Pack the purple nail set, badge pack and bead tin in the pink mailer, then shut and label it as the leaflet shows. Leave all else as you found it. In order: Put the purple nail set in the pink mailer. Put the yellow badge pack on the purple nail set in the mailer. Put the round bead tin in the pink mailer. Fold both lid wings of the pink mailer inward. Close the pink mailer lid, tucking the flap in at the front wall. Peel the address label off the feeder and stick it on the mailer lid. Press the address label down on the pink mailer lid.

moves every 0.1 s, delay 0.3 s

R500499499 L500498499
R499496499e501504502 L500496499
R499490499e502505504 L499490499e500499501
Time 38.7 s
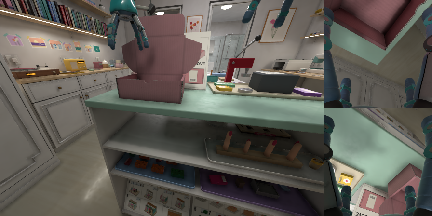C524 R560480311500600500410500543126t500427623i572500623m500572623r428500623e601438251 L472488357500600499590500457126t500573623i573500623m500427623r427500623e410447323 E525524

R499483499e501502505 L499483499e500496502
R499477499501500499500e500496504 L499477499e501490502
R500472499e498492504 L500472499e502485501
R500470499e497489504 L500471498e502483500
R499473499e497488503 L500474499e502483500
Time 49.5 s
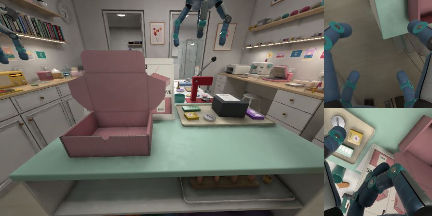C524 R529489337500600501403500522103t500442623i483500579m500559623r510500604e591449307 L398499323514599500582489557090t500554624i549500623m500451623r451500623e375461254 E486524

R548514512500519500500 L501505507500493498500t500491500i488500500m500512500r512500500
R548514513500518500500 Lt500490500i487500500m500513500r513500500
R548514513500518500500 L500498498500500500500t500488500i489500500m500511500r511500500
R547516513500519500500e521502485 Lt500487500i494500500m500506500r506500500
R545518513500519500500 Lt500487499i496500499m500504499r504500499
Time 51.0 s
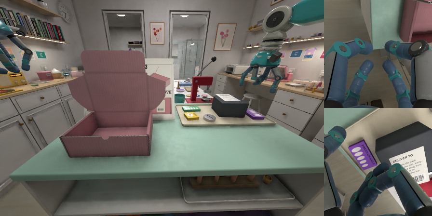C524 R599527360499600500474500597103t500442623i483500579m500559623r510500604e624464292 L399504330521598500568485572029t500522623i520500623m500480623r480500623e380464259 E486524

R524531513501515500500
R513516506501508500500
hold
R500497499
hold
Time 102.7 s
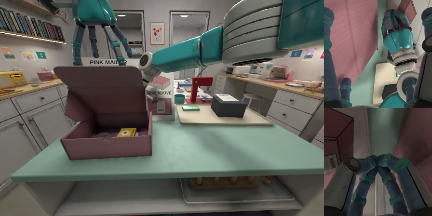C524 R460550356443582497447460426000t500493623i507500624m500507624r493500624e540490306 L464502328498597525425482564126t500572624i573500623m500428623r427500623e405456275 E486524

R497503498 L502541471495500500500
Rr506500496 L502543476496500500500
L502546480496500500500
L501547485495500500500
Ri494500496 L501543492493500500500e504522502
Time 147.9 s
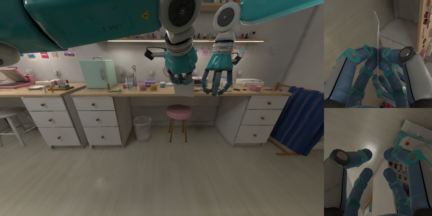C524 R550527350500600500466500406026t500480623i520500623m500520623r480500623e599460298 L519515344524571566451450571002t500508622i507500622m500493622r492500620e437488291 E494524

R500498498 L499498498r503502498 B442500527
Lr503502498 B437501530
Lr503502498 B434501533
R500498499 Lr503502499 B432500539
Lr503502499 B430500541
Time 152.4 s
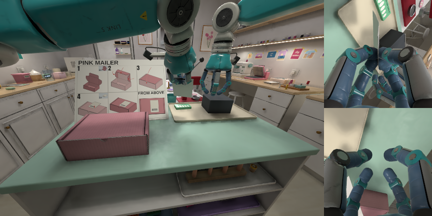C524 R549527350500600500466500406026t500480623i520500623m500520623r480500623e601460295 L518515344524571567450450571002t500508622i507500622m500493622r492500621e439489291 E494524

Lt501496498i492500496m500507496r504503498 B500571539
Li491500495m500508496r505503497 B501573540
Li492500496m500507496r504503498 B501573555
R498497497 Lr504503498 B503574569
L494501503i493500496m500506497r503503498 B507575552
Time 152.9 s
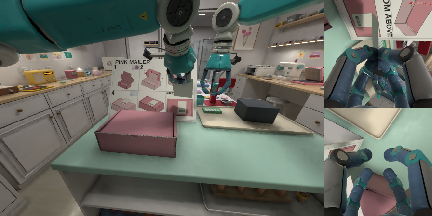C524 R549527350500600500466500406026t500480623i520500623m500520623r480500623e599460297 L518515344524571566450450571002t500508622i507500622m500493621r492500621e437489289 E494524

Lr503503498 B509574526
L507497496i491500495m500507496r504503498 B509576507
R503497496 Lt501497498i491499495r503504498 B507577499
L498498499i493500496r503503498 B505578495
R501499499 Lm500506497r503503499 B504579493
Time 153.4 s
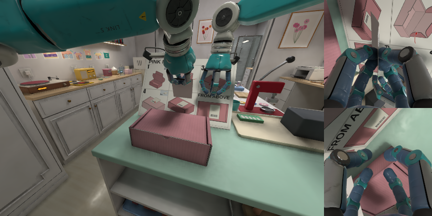C524 R549527350500600500466500406026t500480623i520500623m500520623r480500623e598460298 L518515344524571567450450571002t500508622i507500622m500493622r492500620e436489289 E494524

Lt501496498i492500495m500507496r505503498
Lt501495497i490500494m500509495r506504497
R496498500 Lt501496498i492500496m500508496r505504498
Li493500496m500506496r503503498
Lm500506497r503503499
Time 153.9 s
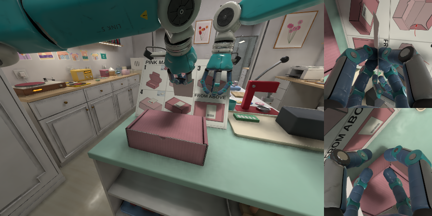C524 R550527350500600500466500406026t500480623i520500623m500520623r480500623e599460298 L518515344524571567450450571002t500508622i507500622m500493621r492500621e436489290 E494524

L503498498500501500500i491500496m500507496r504504498
R503497496 Li492500496r504504498
Li491500495m500508496r505504497
Lt501495497i490500494m500509495r507504496
R496500502 Li491500495m500508496r505504497
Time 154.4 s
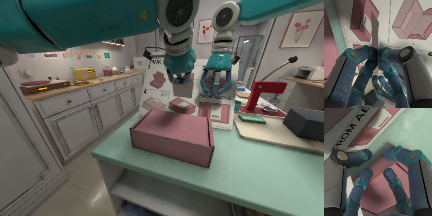C524 R550527350500600500466500406026t500480623i520500623m500520623r480500623e597460300 L518515344524571566451450571002t500508622i507500622m500493621r492500621e435489288 E494524

R500500500 L499500500t501496498i492500496m500507496r504504498 B500500495
R510507488 L488501496500501500500t501497498i493500496m500506496r503504498
R518515469500500501500 L475503491t501496498i492500495m500507496r504504498
R511511466 L480504480t501497499i492499495m500506497r503504498
R487506474499499500500 L491511479500499500500t501497498i490499494m500507496r505504498
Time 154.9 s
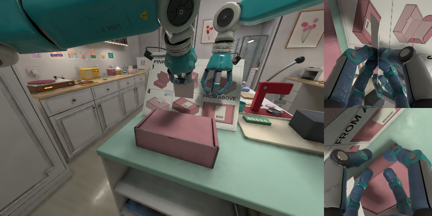C524 R550529348500600500467500406026t500480623i520500623m500520623r480500623e600460296 L515516344524571566450450571002t500508622i507500622m500493622r492500621e433489289 E494524

R473497477 L506512467500498500500t501497499i492499496m500506497r503504499
R467490474500498500500e485492506 L515510454500498500500i492499496r503504499
R475491482 L511506466t501497499i492499495r503504498
R488497494 L502502488500499500500t501497498i491499495r503504498
Lt501497498i491499495r503504498
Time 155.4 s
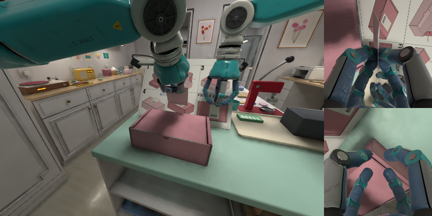C524 R543530334500600500467500405026t500480623i520500623m500520623r480500623e603459296 L513521328523571567450450570002t500508622i507500622m500493622r492500621e430496288 E494524

R500499500 Lt501497498i491499495r503504498
Li491499495r503504499
Li491499495r503504499
L501499500i491499495r503504499
L504501501500501500500i491499495r503504498
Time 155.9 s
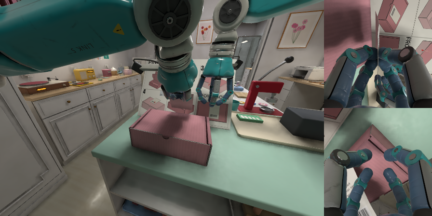C524 R540530332500600500468500405026t500480623i520500623m500520623r480500623e602459296 L513522325523571567449450570002t500508622i507500622m500493622r492500620e431497288 E494524

L505505501i491499495r503504498
R500498499 L504510500500501500500i491499495r503504498
L500513496i491499495r503504499
L496514489i491499495r503504499
L495515484r503504499
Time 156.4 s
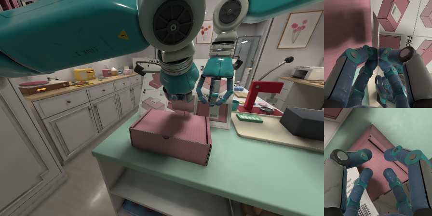C524 R540530332500600500468500405026t500480623i520500623m500520623r480500623e602459296 L515524326523571567450450570002t500508622i507500622m500493622r492500621e431497287 E494524

L495516484r503504499
L496517487r503504498
L497517490r503504498
L498516492r503504498e497507496
L498516494r503504499
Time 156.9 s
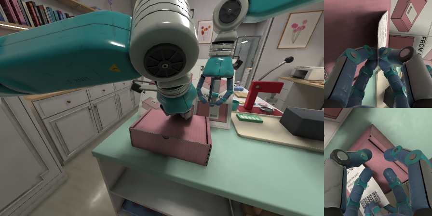C524 R540530332500600500468500405026t500480623i520500623m500520623r480500623e602459296 L513533320523571567450450571002t500508622i507500622m500493622r492500621e429503285 E494524

L499513496r503504499
L499507498t500498499r503504499
Li491500494r503504498
Lr503504498
Lr503504498
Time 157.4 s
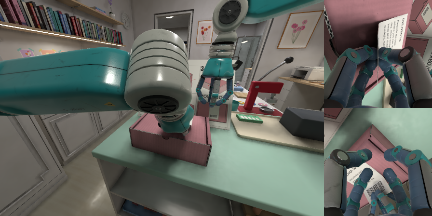C524 R540530332500600500468500405026t500480623i520500623m500520623r480500623e602459296 L512542317523571567450450571002t500508622i507500622m500493622r492500621e428508283 E494524

R491501500 Lr503504499
R471506504 Lr503504499
R454511507 Lr503504499
R449514507 L500499499r503504499
R458516504 Lt500496498i493500497r504503498
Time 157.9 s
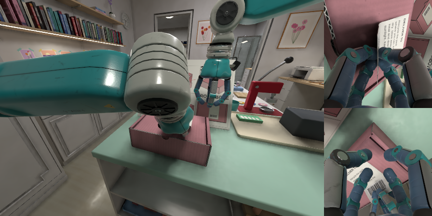C524 R537531333500600500468500405026t500480623i520500623m500520623r480500623e600459297 L512542317523571567450450571002t500508622i507500622m500493622r492500621e427508283 E494524

R475521500501500500500e473514506 Lt500497499i492499496r504504498
R489524498e485512503 Li492499496r504504498
R497520498 Li491499495r503504498
R499513499 Li491499495r503504498
R500507498t500499500 Li491499495r503504498
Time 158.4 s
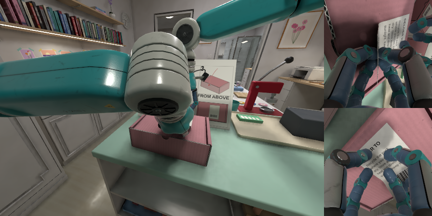C524 R517541335500600500468500405026t500480623i520500623m500520623r480500623e580467303 L512542317523571566450450571002t500508622i507500622m500493622r492500621e428508283 E494524

Li490499494m500507496r504504498
Lr503504498
Rm500500501 Lr503504498
Rt500498501r499500501 Lt500498499i496500498m500504498r502502499
Ri500500501 Lt500499500i499500500m500501500r501500500
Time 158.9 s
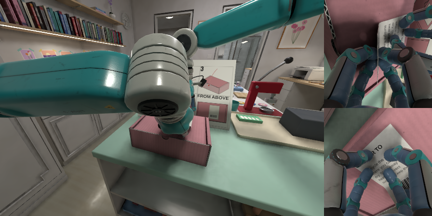C524 R516544335500600501468501405025t500481622i520500623m500520623r481500623e579469304 L512542317523571567450450571002t500508622i507500622m500493622r492500621e428508283 E494524

L500497500t500501500i501500500m500499500r499500500
Lt500503500i503500500m500497500r497500500
L500498500t500504500i504500500m500496500r496500500
Rm500500501 Lt500507500i508500500m500493500r493500501
Rt500498502 Lt500506500i510500500m500492500
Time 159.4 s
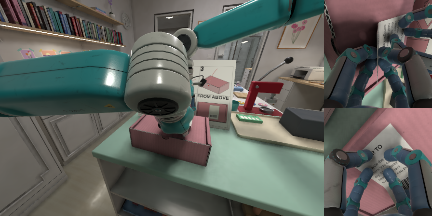C524 R516544335500600501468500405025t500481623i520500623m500519623r481500623e579469304 L512542317524571567450450571004t500509623i508500623m500491622r491500621e427508283 E494524

Rr498500501 Lt500505501i511500501m500494501r495500502
R501507499t500497502 Li510500501
Rm500501501r498500501 Li509500501r498500501
Lt500501500i508500502
L498498501i508500501
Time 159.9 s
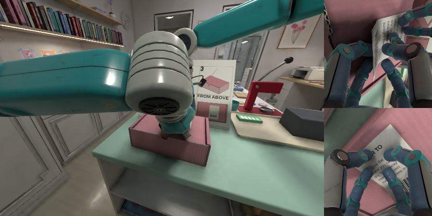C524 R516544335500600501468500405024t500481623i519500623m500519623r481500623e578469304 L512542317524571566450450571020t500517623i515500622m500483622r484500622e428508283 E494524

Ri501500501 L498496501i507500502
Rt500496501 L498494501
Rm500502501 L497492500
L497490499i502500501
L499489499i496500500
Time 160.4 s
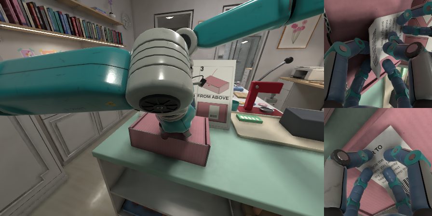C524 R516544335499600501468501405024t500481623i519500623m500519623r481500623e579469304 L513541317524571566450450571022t500518623i519500622m500482623r483500623e428508283 E494524

L500488499
L500488499i495500499
Rt500496502i502500501 L499487498
Rr498500501 L499488498
Rm500503501 L500493499
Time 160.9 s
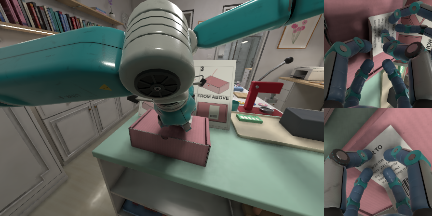C524 R516544335500600500468500405025t500481623i519500623m500519623r481500623e579469304 L512536316524571567450450571022t500518623i520500624m500482623r483500623e428506284 E494524

hold
hold
hold
hold
Rr497500501 L500500501
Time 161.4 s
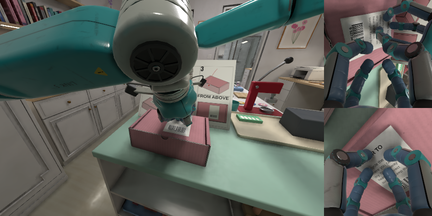C524 R516544335500600501468501405025t500481623i519500623m500519623r481500623e579469304 L512532316523571567450450571022t500518623i518500623m500482623r483500623e428504285 E494524

L500500502
hold
Rt500495502m500504502
hold
Ri503500501 L499499500
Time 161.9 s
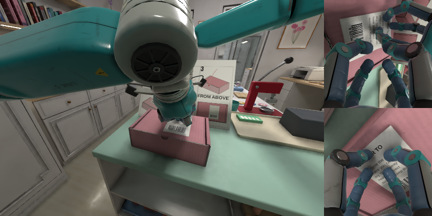C524 R516544335500600501468501405025t500481623i519500623m500519623r481500623e579469304 L512532316523571567450450571022t500518623i518500623m500482623r483500623e428504285 E494524

L490496504
L478493508
L468489511e468491500
R501507499 L464486512
R501498496 L461484514
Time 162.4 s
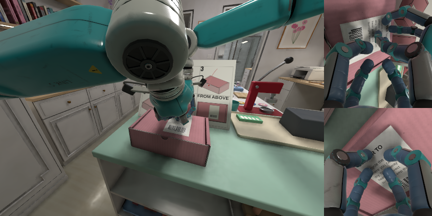C524 R516544335500600501468501405025t500481623i519500623m500519623r480500623e579469304 L509531317523571567450450571022t500518623i518500623m500482623r483500623e426504285 E494524

R499487492 L459483515
R494485477i501500500m500501500r499500500 L458482514
R489491460t500502499i498500500m500498499r502500500e500489499 L459482512e462485488
R490502466t500504498i498500499r502500499 L472487507e475488491
R495509484m500498499 L489494503
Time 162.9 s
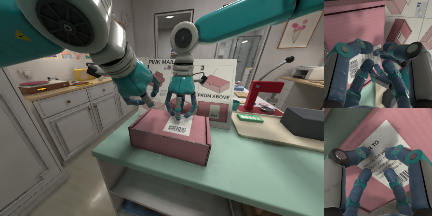C524 R515541333500600500468500405033t500476625i522500624m500522625r478500624e579468303 L488523324524571567450450571022t500518623i518500623m500482623r483500623e407498283 E494524

R499512495
R501509498
R500504499
hold
R500495499
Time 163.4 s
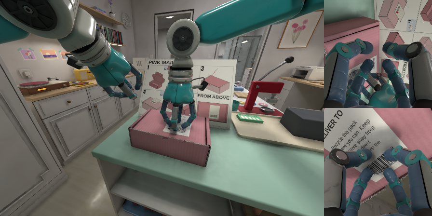C524 R512544321500600500468500405027t500480623i520500623m500520623r480500623e579467303 L478520327524571566450450571022t500518623i518500623m500482623r483500623e396494279 E494524

R500484499
R501470501
R504462504
R516466507
R530475510
